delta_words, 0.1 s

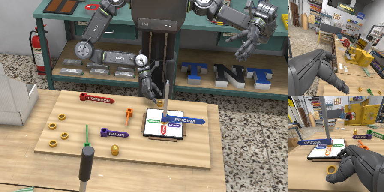R 100 1095 1309, 65 71 -26, -37 0 -93, 37, tips 13 5 105, 12 73 106, 5 36 62, -8 34 55, -18 33 50. L 344 658 1083, -82 55 -15, -18 0 98, 81, tips 13 10 103, 18 -89 104, 3 -89 105, -11 -90 102, -24 -88 86. Base. Camera 1154, 2 64 77, 100 -3 0

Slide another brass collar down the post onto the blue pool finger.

R right 2 down 5 near 1 close 1t500502500i500500500m500500500r500500500l500500500 L right 0 tipaway 0 B500500500
